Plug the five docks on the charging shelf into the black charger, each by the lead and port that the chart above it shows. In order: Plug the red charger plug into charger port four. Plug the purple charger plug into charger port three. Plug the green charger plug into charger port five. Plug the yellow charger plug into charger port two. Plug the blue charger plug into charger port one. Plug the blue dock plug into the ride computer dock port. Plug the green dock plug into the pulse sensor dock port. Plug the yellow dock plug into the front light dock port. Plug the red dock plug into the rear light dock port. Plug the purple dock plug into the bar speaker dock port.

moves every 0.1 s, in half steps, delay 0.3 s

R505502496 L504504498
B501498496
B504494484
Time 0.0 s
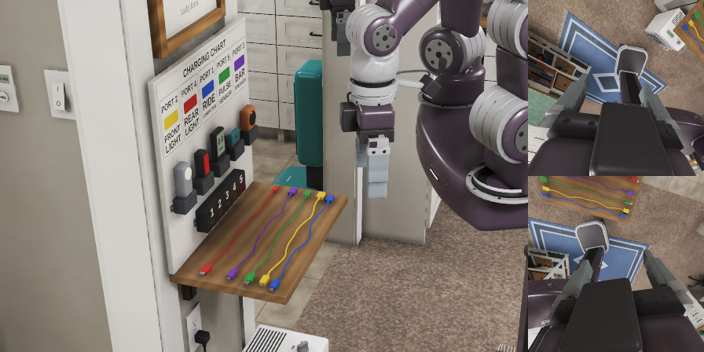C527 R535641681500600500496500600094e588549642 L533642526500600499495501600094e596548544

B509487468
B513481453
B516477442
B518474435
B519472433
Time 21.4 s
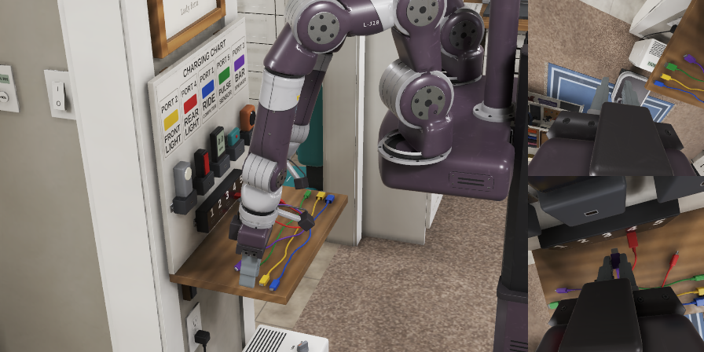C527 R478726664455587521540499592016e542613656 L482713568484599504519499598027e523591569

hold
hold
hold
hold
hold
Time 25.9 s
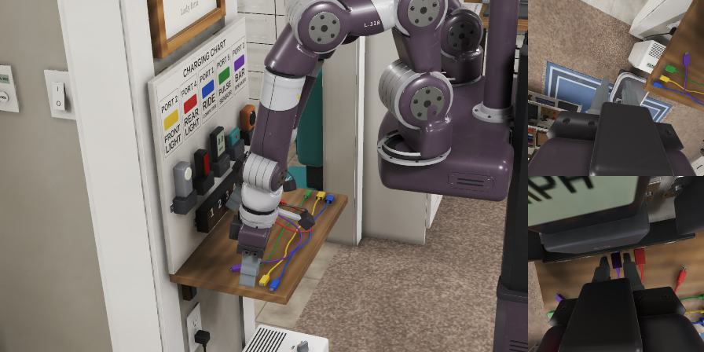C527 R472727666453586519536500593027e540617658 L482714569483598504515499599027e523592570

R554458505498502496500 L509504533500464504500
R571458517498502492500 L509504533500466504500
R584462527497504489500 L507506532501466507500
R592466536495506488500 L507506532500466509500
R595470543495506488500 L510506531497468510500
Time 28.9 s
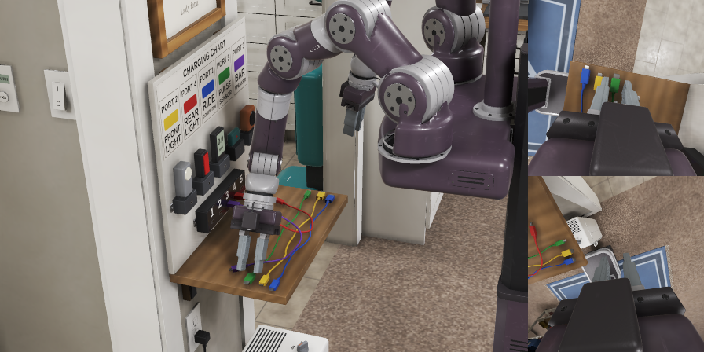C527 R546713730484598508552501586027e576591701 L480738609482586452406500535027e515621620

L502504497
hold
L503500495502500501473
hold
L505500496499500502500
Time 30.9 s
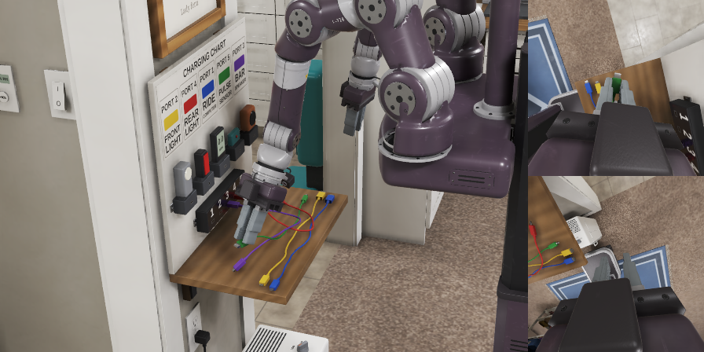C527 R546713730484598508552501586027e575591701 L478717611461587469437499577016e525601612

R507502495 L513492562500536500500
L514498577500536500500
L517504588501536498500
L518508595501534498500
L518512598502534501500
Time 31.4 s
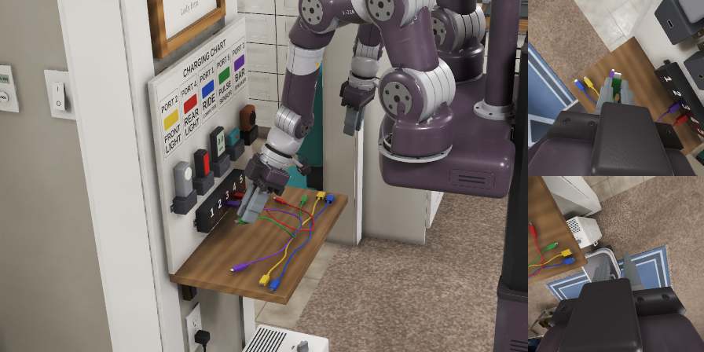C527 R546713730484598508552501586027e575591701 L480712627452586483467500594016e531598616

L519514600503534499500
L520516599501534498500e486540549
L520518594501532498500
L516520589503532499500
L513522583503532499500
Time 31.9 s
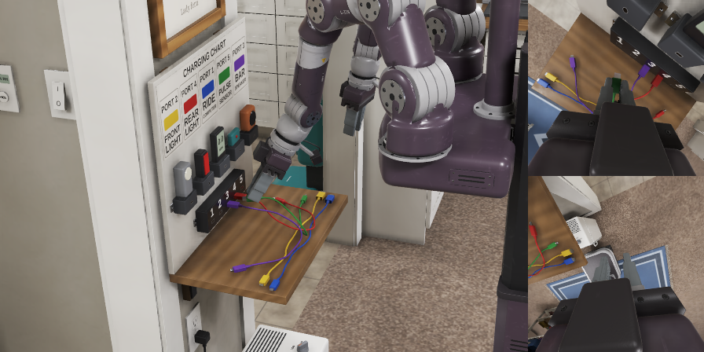C527 R546713730484598508552501586027e575591701 L483715656450586499499501600016e535603628

L506532575502532501500
L500538562502530501500
L497538542503524499500
L495530520503516499500
L498518503503508499500
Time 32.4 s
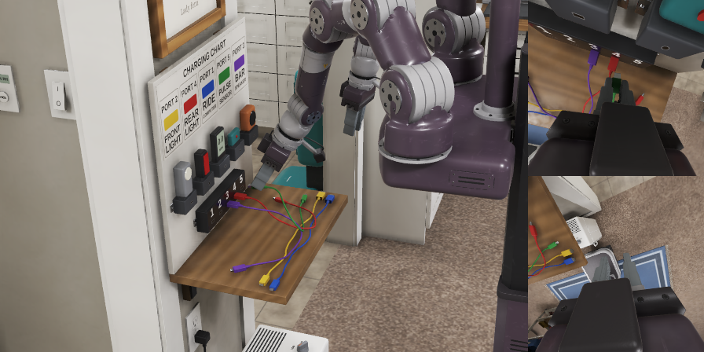C527 R546713730484598508552501586027e575591701 L485723679452586514529501596016e535613637

L503506495
L505502491500500500500
L505500491
hold
hold
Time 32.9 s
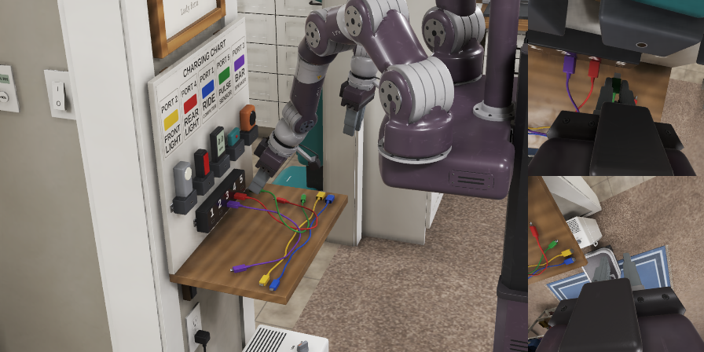C527 R546713730484598508552501586027e575591701 L483727683453587518536500593016e533617638

L499500493
L496500495501500503500
L494500494
L495502493
L496500495
L493500496
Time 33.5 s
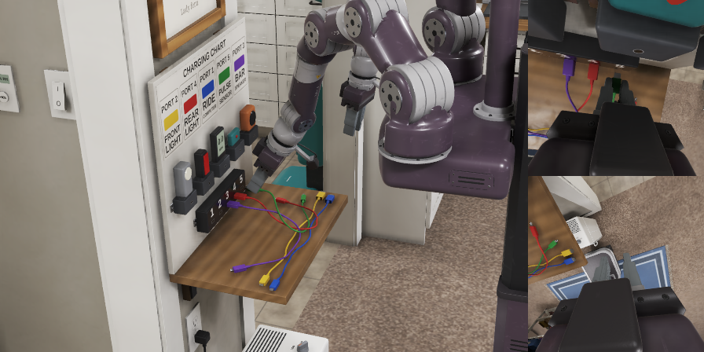C527 R546713730484598508552501586027e575591701 L482727684453586518536500593016e533618639

L494500494
L491500495
L485500498
L482500499
L482500499
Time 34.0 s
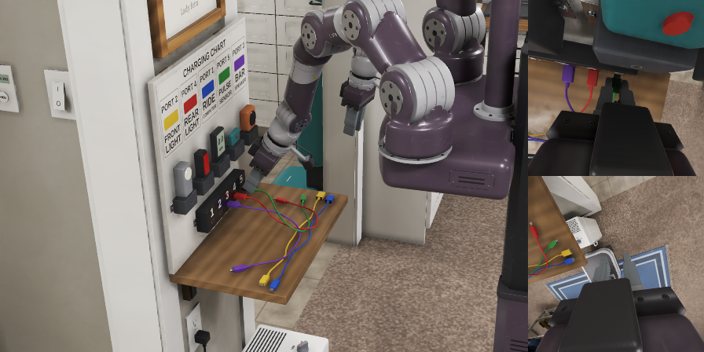C527 R546713730484598508552501586027e575591701 L479727685453587518536500593016e531618639

L487500499
L485500498
L488500498
L493500496
L499500493
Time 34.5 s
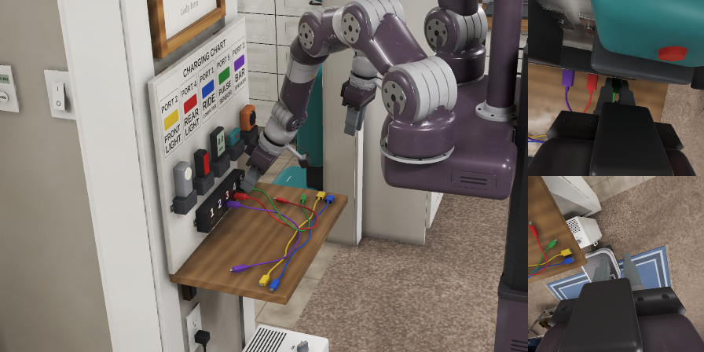C527 R547713730484598508552501586027e575591701 L478727685454587518536500593016e529618640

L505500491
L509500489
L509500489
hold
hold
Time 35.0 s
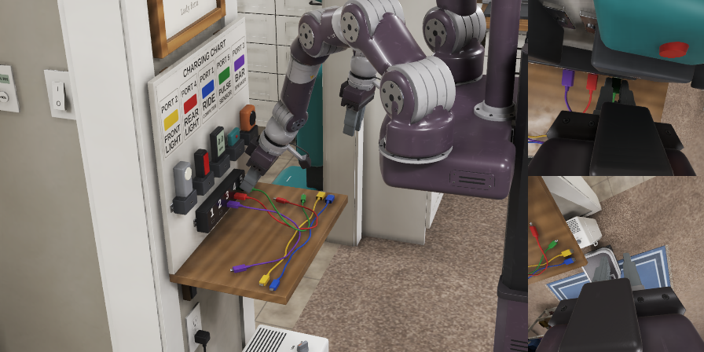C527 R546713730484598508552501586027e575591701 L478727685453586518536500593016e530618640

hold
L509500489500500500511
L510498490
L517488487
R508502493500502500500 L522478482
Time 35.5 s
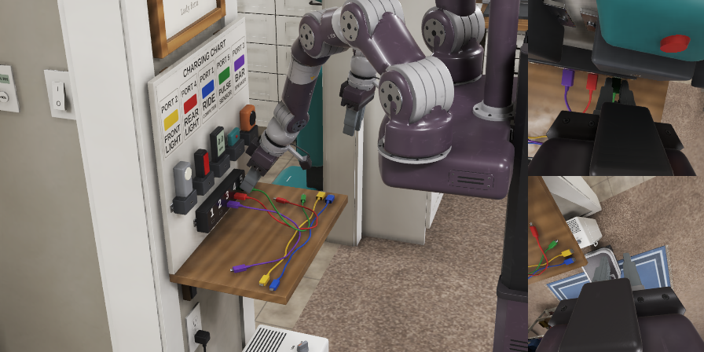C527 R546713730484598508552501586027e575591701 L478727685453586518536500593017e531618639

R504502489502508501500 L528468470
R499504481502514501500 L532460456499498497500
R494504474503524502500 L534462436497498494500
R489504471502532504500 L534468420496496491500
R487502470502534504500 L532470408496494491500e481464464
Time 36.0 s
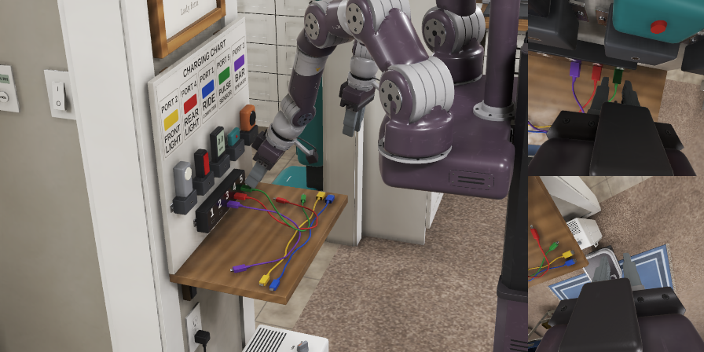C527 R545714729485598510557501582027e574591700 L483720681453586518536499593027e534610636

R487504470502532504500 L532472403494496490500e479466460
R488506468504532505500 L528476398495494488500
R490506469506532506500 L523480398495494488500
R491506467506532506500 L516486394494494490500
R491506467507532504500 L513492392494494490500
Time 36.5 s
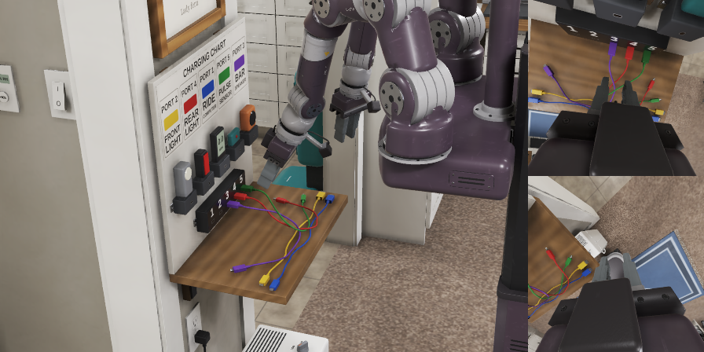C527 R540715722487598517580500560027e570592694 L491711658461591514532499595027e537596621

R490506469510532506500 L506496391496494491500
R488506473512530507500 L499498392496494491500
R488504473515530506500 L497500392495496493500
R490504474516530504500 L492500397498496495500
R490506474516528504500 L484498399500494496500
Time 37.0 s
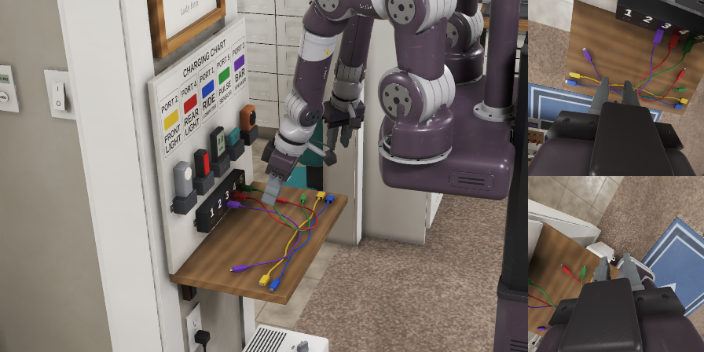C527 R535716715490595528593500536027e566594686 L492708633468594510529499596027e537590607

R488508473516528504500e436534475 L478494400498494499500
R487514474515530502500 L476492399498496499500
R490520474513530501500 L476494399498496499500
R486528472511532501500 L475498398498494499500
R487536470506532501500 L477500398497494498500
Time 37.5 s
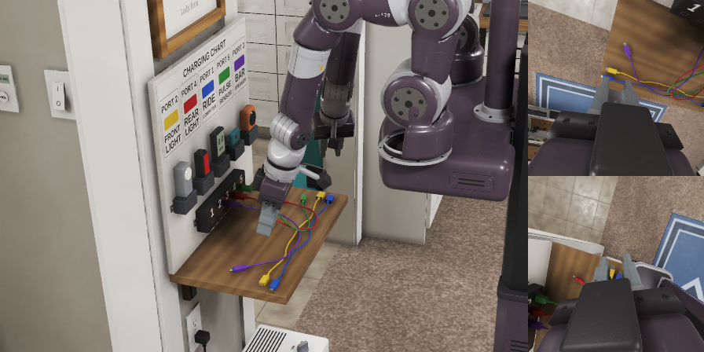C527 R530718709497589545600500507027e558599677 L490711605476597507525499597027e535590591

R488542468502532501500 L480502397497496498500
R488546468500532500500 L485504400497496498500
R491540474500526500500 L492504417497496498500
R495530484499518502500 L498504439497496498500
R502514492 L507504467e429504487
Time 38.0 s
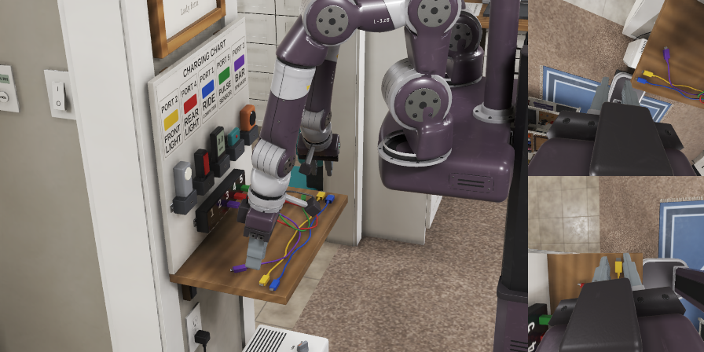C527 R525729700514586550596500472027e541612668 L484713576482598506521498598027e527591574

R505504498499502502500
hold
hold
R506512501
R505526503500498500500e482544515
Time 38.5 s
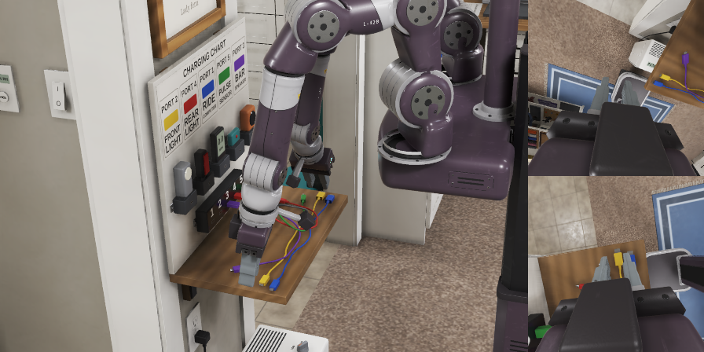C527 R523733697518586548593500464027e539616667 L483713568483598504520499598027e523591569

R505530503e484546512
R506526501
R506518501
R507512499
R506516501
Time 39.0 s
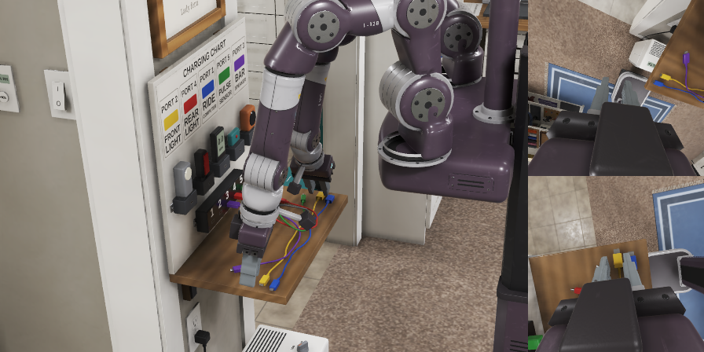C527 R523739698518586548594500465027e538622667 L483713568483598504519499598027e523591569

R506518501499500502474
hold
hold
hold
hold
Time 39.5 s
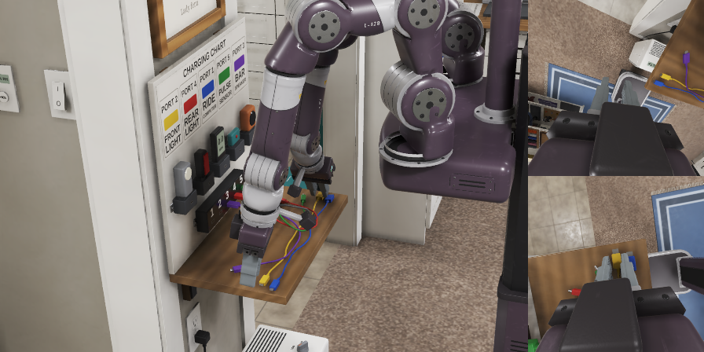C527 R524739697519585548594499465016e538623667 L483713568483598504519499598027e522591569

hold
R500496504499492502500
R499476506499486502500
R500452504502478501500
R501440503504470500500
R499440502503466499500
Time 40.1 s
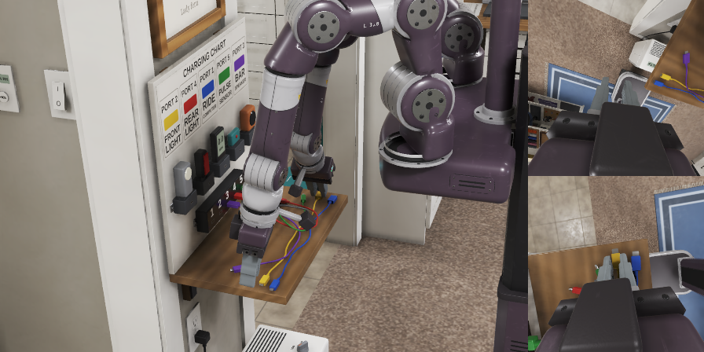C527 R523737698516586549595500470016e539620667 L482713568483598504519499598027e522591569

R499448502503466499500
R497452505503466499500
R497456505503466499500
R497462498500466500500
R492466491500466500500
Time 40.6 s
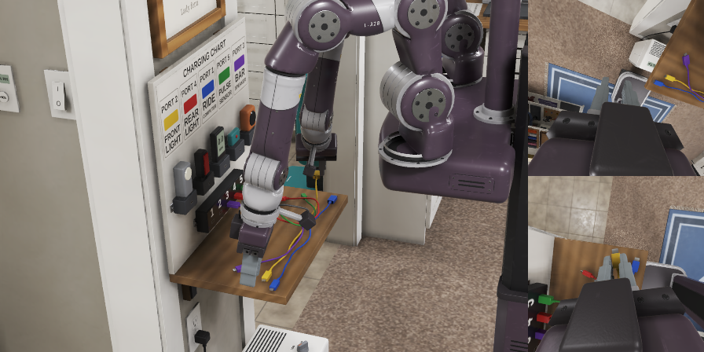C527 R521722699499585552600500501016e547606666 L483713568483598504519499598027e522591569

R483474481500466500500
R476482470500466500500
R467486461500466500500
R459492454500466500500
R453500446500466500500e467518486
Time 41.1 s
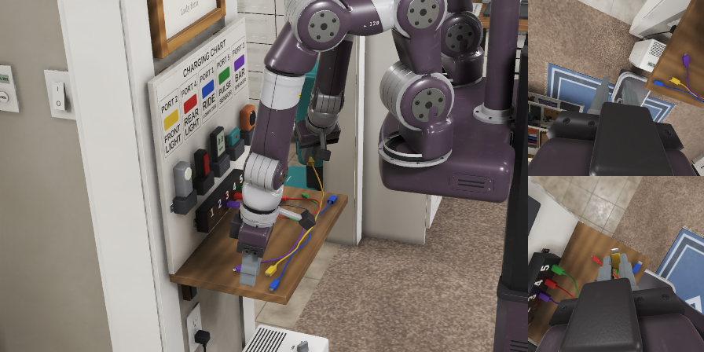C527 R516713695482585549594500534016e554598664 L483713568483598504519499598027e522591569

R448506438500466500500e463524484
R444508432499466502500e456528480
R444510429499466502500
R442514428498466499500
R441516430497464501500
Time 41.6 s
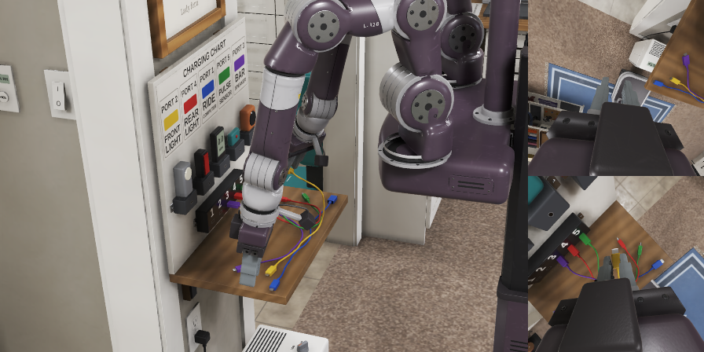C527 R500713679467585542578499563016e551599657 L483713568483598504519499598027e523591569

R442518435497466501500
R447522440499468502500
R450532451499468502500
R455538465497468501500
R467536481497476501500
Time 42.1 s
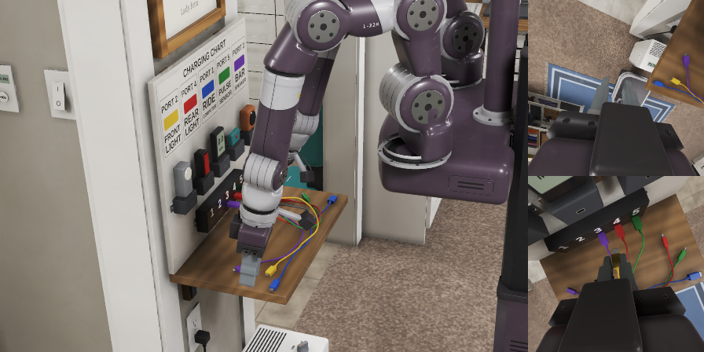C527 R483718660456585529554499584016e544606650 L483713568483598504519499598027e523591569

R481528494499484502500
R496516500
R506506501500498500500
hold
hold
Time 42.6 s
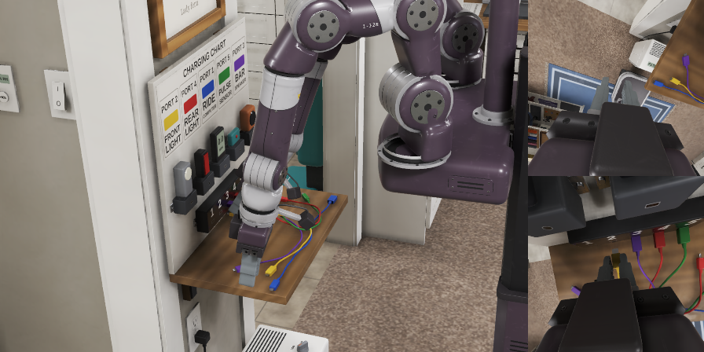C527 R473726655451585520537499593016e540615650 L482713568483598504519499598027e523591569

hold
hold
R509502505
R510502506
hold
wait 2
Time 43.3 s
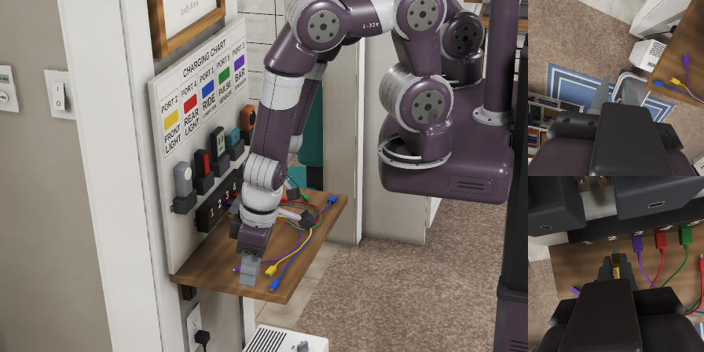C527 R473726655452585520536499593016e540615650 L483713568483598504519499598027e523591569

R503498506499500502500
R498498508
R496498507
R498500508
R499502506
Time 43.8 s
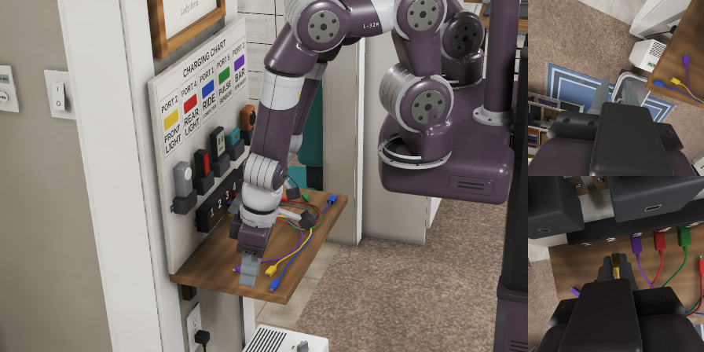C527 R472726656451585519536500593016e539615651 L483713568483598504519499598027e523591569

R497500505
R496500507
R492500509
R494500510
hold
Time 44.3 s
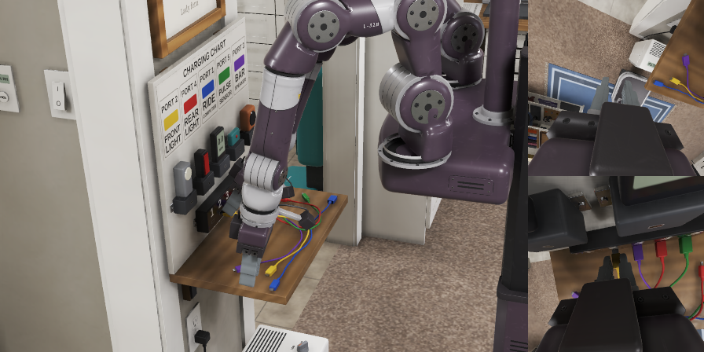C527 R469726656451585519536500593016e537616651 L483713568483598504519499598027e523591569

hold
R495500509
R491500511
R490500513
R491502511
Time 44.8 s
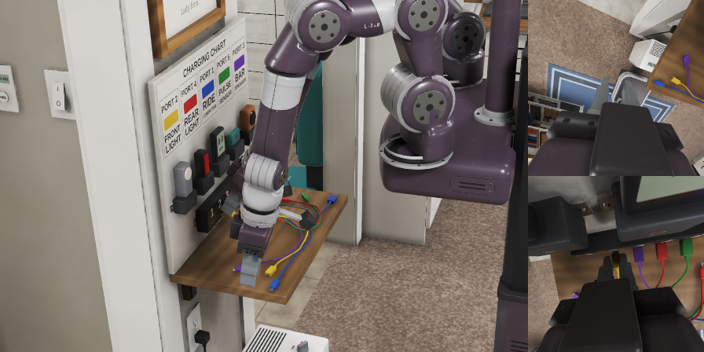C527 R468726657452586518536500593016e536615652 L483713568483598504519499598027e522591569

R494500510
hold
hold
hold
hold
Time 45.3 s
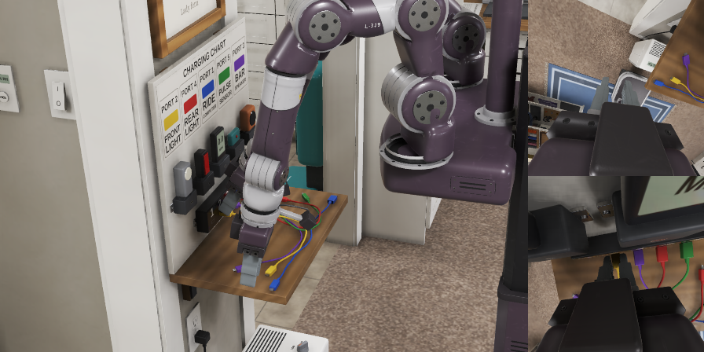C527 R467726657453586518536500593016e535616652 L483713568483598504519499598027e522591569

R500500509
R505500507
R509500505
R514500503
R515500502
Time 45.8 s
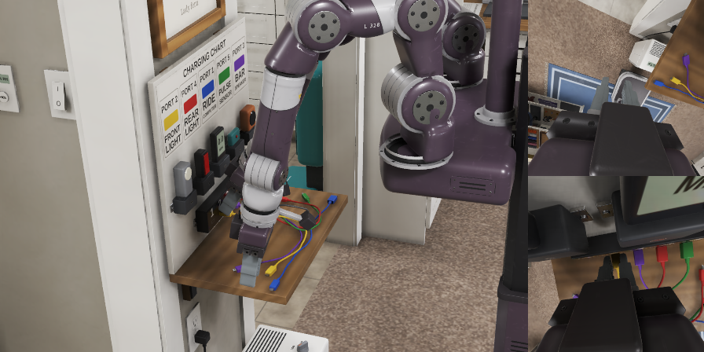C527 R467726657452586518536500593016e536616652 L483713568483598504519499598027e522591569

R517500503
hold
R517500503500500500500
hold
hold
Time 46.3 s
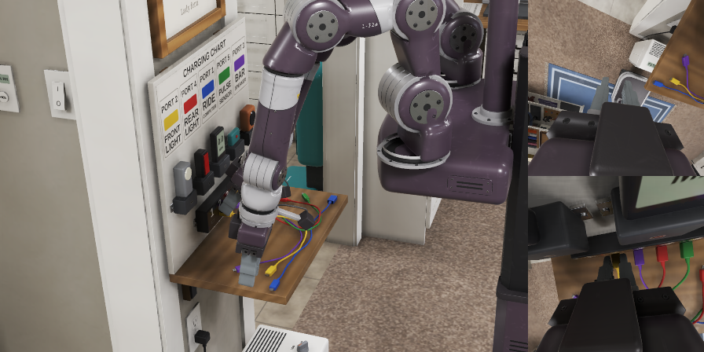C527 R468726657451585519536500593016e537616652 L482713568483598504519499598027e523591569

hold
R517500503501500498511
hold
R515500502
hold
R511500501
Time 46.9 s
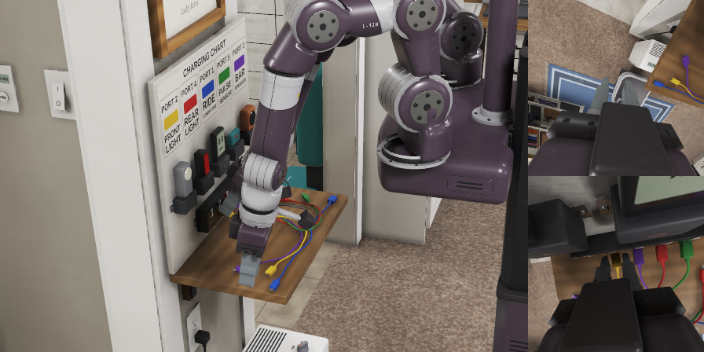C527 R468726657451585519536500593027e537616652 L482713568483598504519499598027e523591569

R516490500e483506509
R524478498500502500500e489494507
R540468502500508500500e493480505
R557464509500516500500e499476506
R563474522500526500500
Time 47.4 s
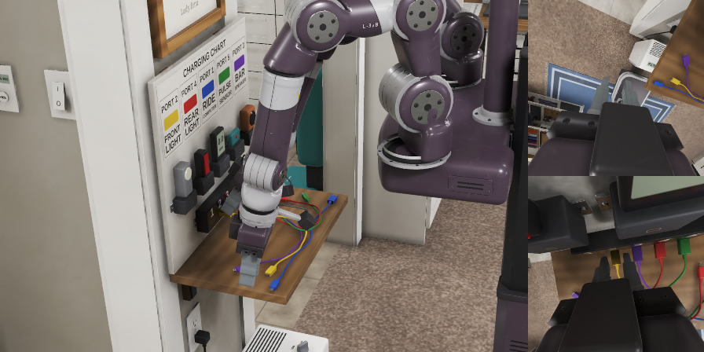C527 R470723656451585519536500593027e539613651 L482713568483598504519499598027e523591569

R565488532500532500500
R563496535500536500500
R560498536500536500500
R557500537501536498500
R554502535501536498500
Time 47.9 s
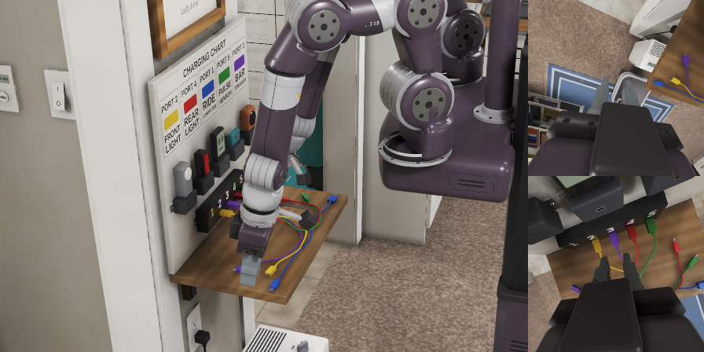C527 R483717661455585528555501584027e545606651 L483713568483598504519499598027e523591569

R551502531500536500500
R549504532500538500500
R545504530501536498500
R543506529499536497500
R540506527498536499500
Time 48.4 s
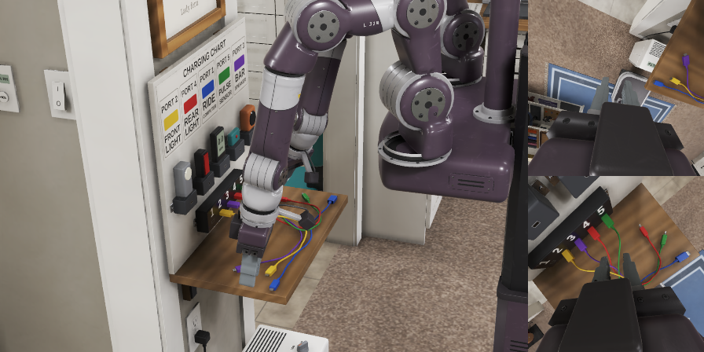C527 R496717670468585541580501561027e547603651 L483713568483598504519499598027e523591569

R538506526500536500500
R540506527500536500500
R538508526500534500500
R539510524500534500500
R541512525498536499500
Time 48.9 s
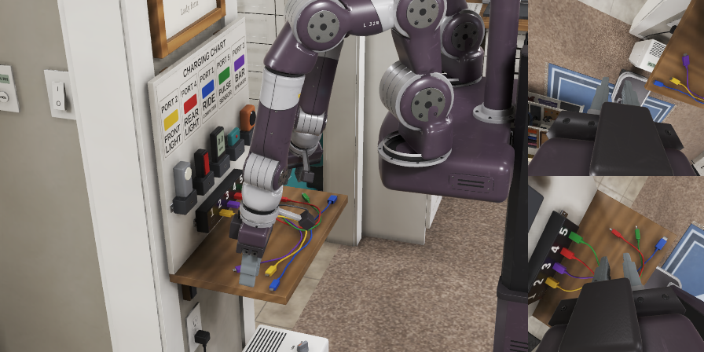C527 R507718679486586549597501526027e545603653 L483713568483598504519499598027e523591569

R542516524498534499500
R544520525500534500500e473532528
R546526524500534500500e474538529
R550530526500534500500e473540531
R552534525502536501500
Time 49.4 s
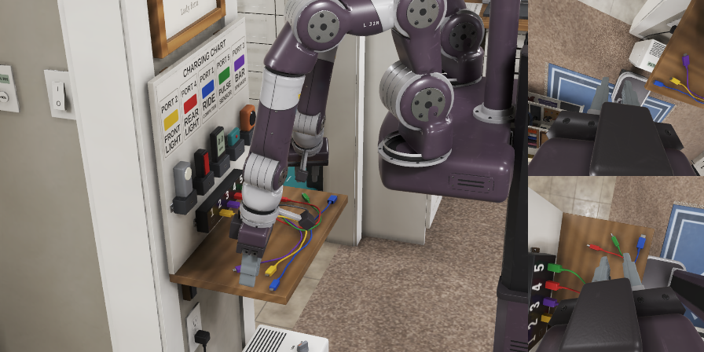C527 R517722685503586550600500493027e543606657 L482713568483598504519499598027e523591569

R552536522502534501500
R543532517500526500500
R530522512500518500500
R519512506500510500500
hold
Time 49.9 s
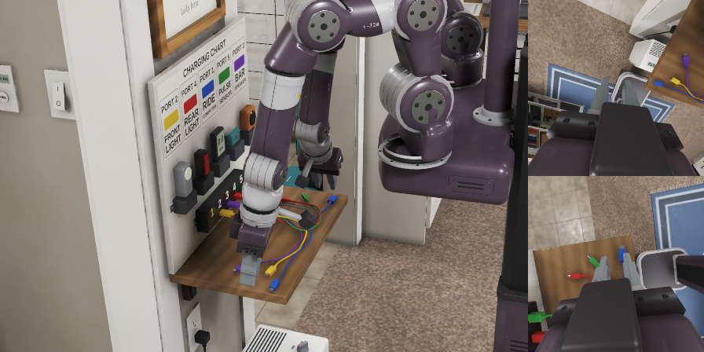C527 R528731691518586548593500464027e541612662 L483713568483598504519499598027e523591569

hold
hold
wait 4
R507512499
R507526499500502500500
R504530500
